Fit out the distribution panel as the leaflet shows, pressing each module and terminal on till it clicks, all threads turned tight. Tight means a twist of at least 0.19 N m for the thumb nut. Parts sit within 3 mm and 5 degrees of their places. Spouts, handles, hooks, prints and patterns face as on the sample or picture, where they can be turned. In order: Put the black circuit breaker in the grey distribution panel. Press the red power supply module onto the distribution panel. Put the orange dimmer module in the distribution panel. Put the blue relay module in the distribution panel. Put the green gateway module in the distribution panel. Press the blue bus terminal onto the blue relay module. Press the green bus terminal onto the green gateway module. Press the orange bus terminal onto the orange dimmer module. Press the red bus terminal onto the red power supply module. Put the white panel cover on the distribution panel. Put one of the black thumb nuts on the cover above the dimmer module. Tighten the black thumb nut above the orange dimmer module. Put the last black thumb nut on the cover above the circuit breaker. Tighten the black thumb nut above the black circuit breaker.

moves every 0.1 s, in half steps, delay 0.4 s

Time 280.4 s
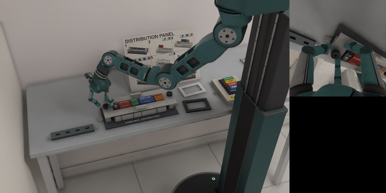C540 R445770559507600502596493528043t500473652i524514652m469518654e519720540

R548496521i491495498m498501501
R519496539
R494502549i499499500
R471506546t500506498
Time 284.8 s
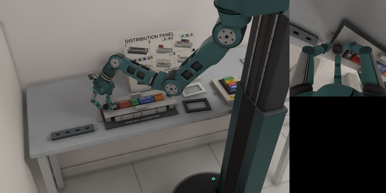C540 R448771558500600500596500528039t500472653i524514653m476514652e526726539

hold
R500502500
hold
R509500507502502496500
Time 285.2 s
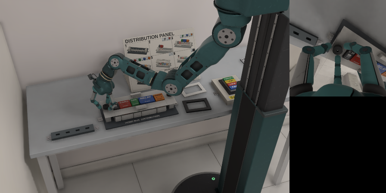C540 R449770558500600500596500528039t500472653i524514653m476514652e526725539

R522498522503502488500
R514500529503502486500
R484502523
R462504505502500496500t500503499
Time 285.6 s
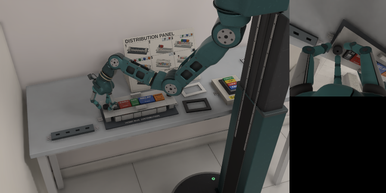C540 R449771558500600500596500528039t500472653i524514653m476514652e526725539

R454504481
R465502460
R484504449m509495498
R511504455m510494498
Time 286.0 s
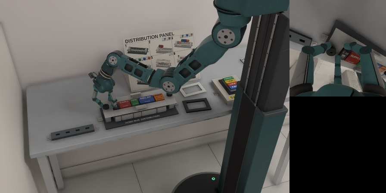C540 R449771563507600501596493527040t500472653i524514653m475514653e521721542

R538498469m504498499
R552494492m501500500
R553496512
R532496532i492495497m498501500
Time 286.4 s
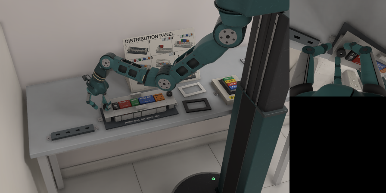C540 R445771555508600502596492527040t500472653i524514653m475515652e520722538

R505500544i497498499
R482502550i499500500
R465504545t500508498
R458504523t500508498
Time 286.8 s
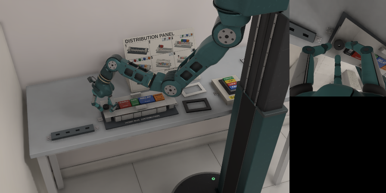C540 R453770555507600502596493527040t500470653i525514653m477513652e527726538

R457504489t500503499i501500500
R469502458t500499500m504498500
R481502439m508495499
R498502440m510494498
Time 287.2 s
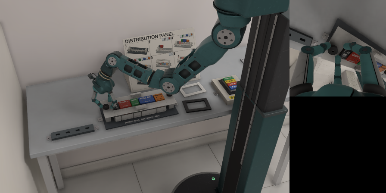C540 R449771563508600502596492527039t500472652i523513652m475515652e521721542

R530502466m505497499
R549496490m501500500
R561498513i492495498m499501500
R543494533i490494497
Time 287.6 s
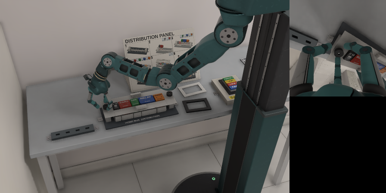C540 R445771556507600502596492527040t500473652i524514652m475515653e520722538

R511496545i496497499
R481502548t500505499i499500500
R459504545t500509498i501501501
R454506528t500510498
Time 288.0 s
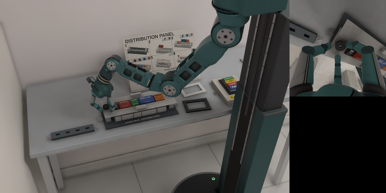C540 R453770555507600502596493527040t500470653i525515653m477513652e527726538

R459504491t500503499
R469502462t500499500
R482504441m509495499
R498502440m510494498
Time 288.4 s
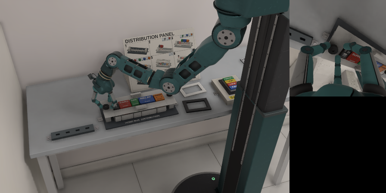C540 R449771562508600502596492527039t500472652i523513652m475515653e521721542

R529500464m505497499
R549496490m501500500
R563498513i492495497m499501500
R545494533i490494497
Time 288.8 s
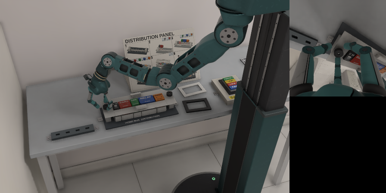C540 R445771556507600502596492527040t500473652i524514653m475515653e520722538

R511496545i495497498
R481502548t500506499i499500500
R459504547t500509498i501501501
R454506528t500510498
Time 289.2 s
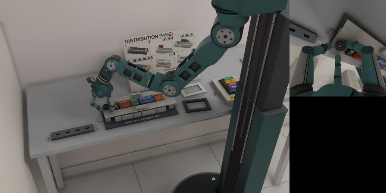C540 R453770555507600502596493527040t500470653i525514653m477513652e527726538

R457504491t500503499
R469504462t500499500
R482504441m509495498
R500502440m510494498
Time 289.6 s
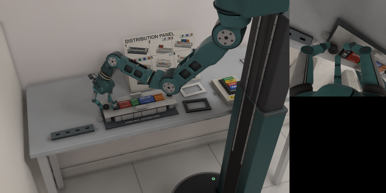C540 R449771562508600502596492527039t500472653i523513652m475515653e521721542

R529500464
R549496490m501500500
R561498513i492495497m499501500
R545494533i490494497
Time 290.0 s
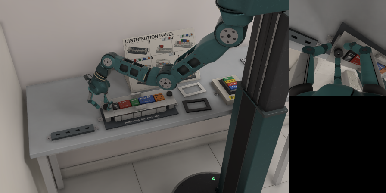C540 R445771556507600502596492527040t500473652i524514653m475515653e520722538

R511496545i496498498
R481502548i499500500
R459504545t500509498i501501501
R456506527t500510498
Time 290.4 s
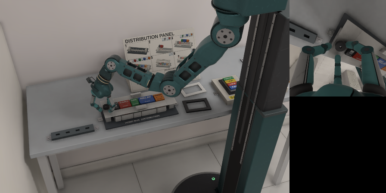C540 R453771555507600502596493527040t500470653i525514653m477513652e527726538

R459504491t500503499
R478502472500500506500
R505502465497500514500t500498501m509495499
R516502473495502516500m510494498
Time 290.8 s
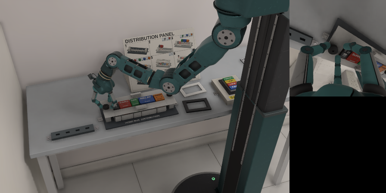C540 R449771562508600502596492527040t500472652i523513652m475515653e521721542

R515502489
Rm501499500
Rm498501501
hold
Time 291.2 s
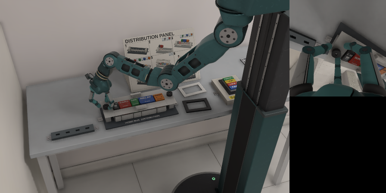C540 R448771559503600500596497528039t500473652i524514653m474515653e525725539

Rm498501500
R498502498
R498502498
R498502498
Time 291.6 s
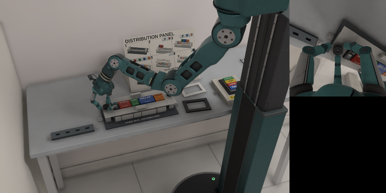C540 R449771558500600500596500527038t500472653i524514653m477513653e526725539

hold
hold
R515494517504500494500
R525490534505500488500
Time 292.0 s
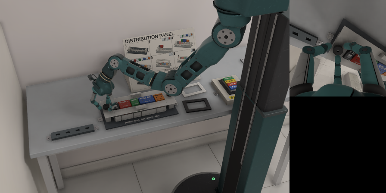C540 R449772558500600500596500527039t500472653i524514653m476514653e526725539

R501492534503500488500
R469500520t500502499
R453504493t500503499
R458506469t500501499
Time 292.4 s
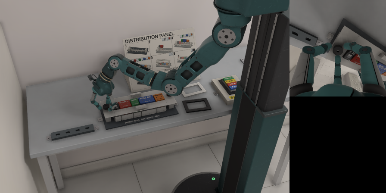C540 R451771560503600501596497527039t500471653i524514653m476514653e526725540

R470504446500500504500m506496499
R487502437m510494498
R518500449m510494497
R546498472m503498499
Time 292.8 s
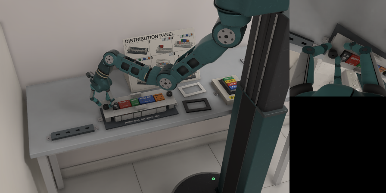C540 R447771563509600502596491527044t500472653i524514653m469518654e519719542

R562498503i495497498m499500500
R568500525i491495497
R539498541i491495497
R500498550t500501500i498499499
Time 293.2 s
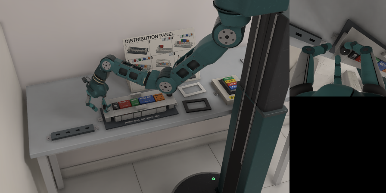C540 R445770553505600503596494528042t500473652i531518655m478513652e523724537

R466502551t500508498
R447504548t500511498i501501501
R449506512t500510498
R460504477t500502500
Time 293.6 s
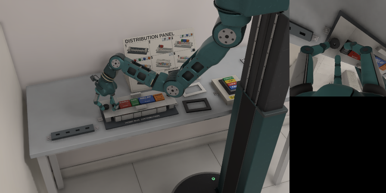C540 R454770556506600501596494529043t500464654i523513652m476514652e526725539

R476502446t500499500m510494498
R489502435m512493498
R516502451t500498500m511494497
R544498477m502499499
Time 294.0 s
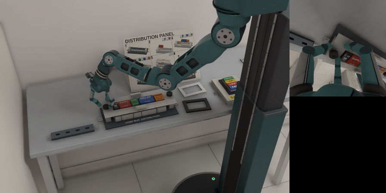C540 R447771563508600501596492527044t500475652i524514653m467519654e519719542

R560498504m499501500
R564500523i491495497
R533496542i492495497
R498498550i498499500
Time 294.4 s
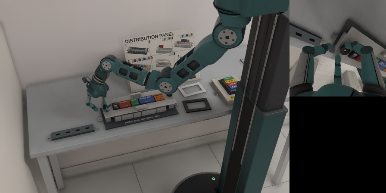C540 R445771553506600503596494528042t500473652i531518654m478512652e523724537

R466504551t500508498
R448504550t500510498
R451506514t500509498
R458502477t500502500
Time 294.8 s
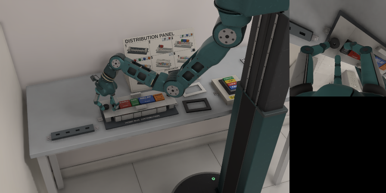C540 R454770556506600501596494528043t500464654i523513652m477513652e526726539

R474502446t500499500m509495498
R489502435m512493498
R518502450m511494498
R544498477t500499500m503499499
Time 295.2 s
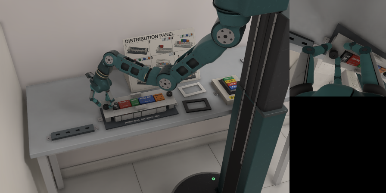C540 R447771563508600501596492527044t500474652i524514653m467519654e519720542

R560498504498500498500i494497498m499501500
R564500521i491495497
R533494542i492495497
R498498550i498499500
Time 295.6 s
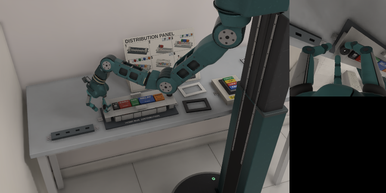C540 R445771554505600503596494528042t500473652i530518655m478513652e523724537

R466502553t500508498i501500500
R448504550t500511498
R449506514t500510498
R458504475t500502500
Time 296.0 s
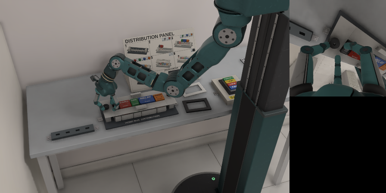C540 R454770556506600501596494529043t500464654i523513652m477514652e526726539

R474504446t500498500m509495498
R489504435m512493498
R518500450m511494497
R544496477m503499499
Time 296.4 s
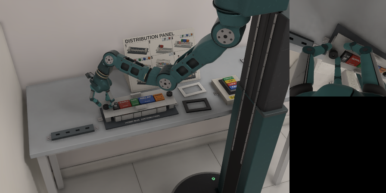C540 R447771563508600501596492528044t500475652i524514652m467519654e519719542

R560496504i494496499m499501500
R564498523i490494498
R533494542m498501501
R497498546500502500500i498499500
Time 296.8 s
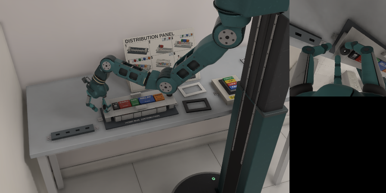C540 R445771553506600504596494528042t500472652i531518654m478513652e523724537

R474506530498502506500t500508498
R465508513499504514500t500510498
R478506498497504512500t500509498i501501500
R493498492498502506500t500503500
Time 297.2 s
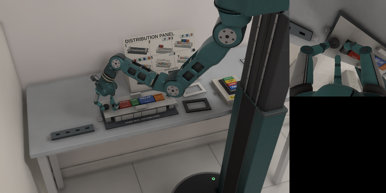C540 R454770556506600501596494529043t500464654i523513652m476514652e526726539

R501496490t500499500
Rt500497501
hold
hold
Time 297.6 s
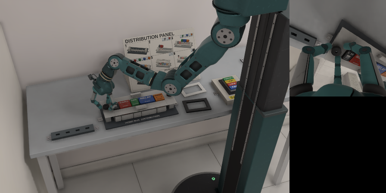C540 R449771559500600500596500527037t500475652i523513653m476514652e527726539

R498500506
R500500506
R500500504
hold
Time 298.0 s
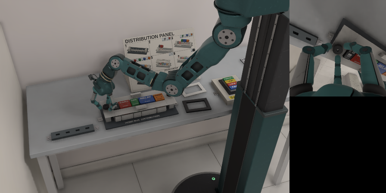C540 R449771558500600500596500527039t500473653i524514653m476514652e527726539

hold
R513496515503498492500
R522494526505498484500
R498494526503500486500
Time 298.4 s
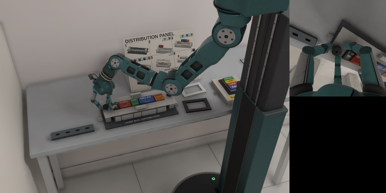C540 R449771559499600500596501527039t500472653i524514653m476514652e526726539

R467500514t500502499
R451502492
R455506467
R468504444m507496499
